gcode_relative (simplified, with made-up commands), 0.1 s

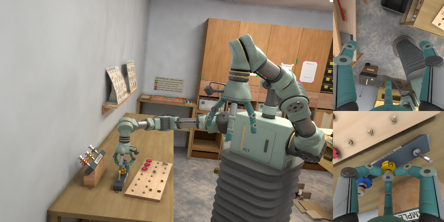R 465 -559 78, 0 0 -100, 96 -28 0, 30, tips 0 -24 132, 20 11 132, -20 11 132. L 562 113 504, 0 0 -100, 0 -100 0, 142, tips 0 82 147, 71 -41 147, -71 -41 147. Base. Camera 1254 513 711, -69 -69 -22, -72 69 10

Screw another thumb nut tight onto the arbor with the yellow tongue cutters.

T1 G91 G1 X-0.7 Y0.0 Z-0.2 A0.0 B0.0 C11.4 S30.9
